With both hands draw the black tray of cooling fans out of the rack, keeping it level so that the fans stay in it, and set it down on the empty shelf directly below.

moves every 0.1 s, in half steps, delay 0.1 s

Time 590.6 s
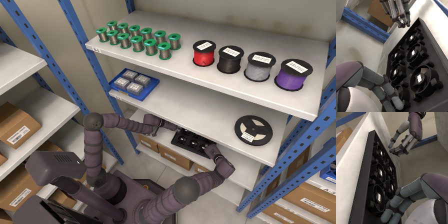C550 R544781387524582552432476570026t515522640i523562640m506563640r491532567l478532560e497679298 L484781432529591530405524521026t515478640i524437640m506437641r491468568l478467560e383677385

R451490402i500517500m500517500 L438492378i499483500m500484500r500500502
R450492403 L438496378i500492500m500492500
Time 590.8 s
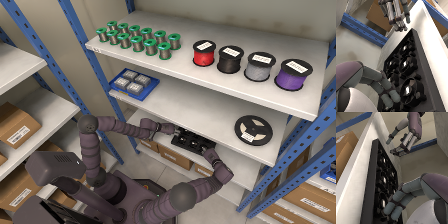C550 R540780378524582552432476570055t515507640i523577640m506576640r491532569l478532562e493676291 L479780422529591530405524521055t515493640i523423640m506424641r491467570l478468562e379673378

R454492411r500500501 L441496387l500500501
R461494424t500499500 L449496400
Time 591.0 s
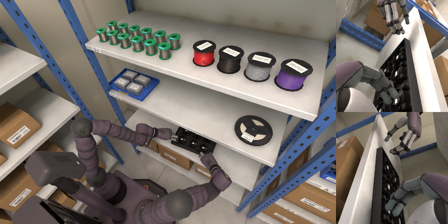C550 R536779370524582552432476570059t515505639i524579640m506579641r491532570l478531562e489675285 L474780411529591530405524521060t515495640i524421640m506421641r491468570l478468562e375671372

R468496442 L461496424
R479498457 L473498445
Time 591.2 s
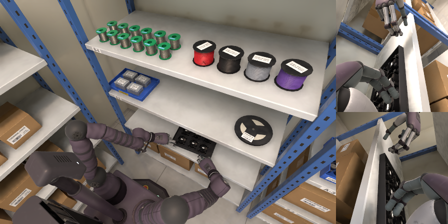C550 R533779366524582552432476570059t515505639i524579640m506580641r491532570l478531562e488674283 L471779406529591530405524521060t515496640i524421640m506421641r491468570l478468563e373670370

R486498475 L484500471
L491500486
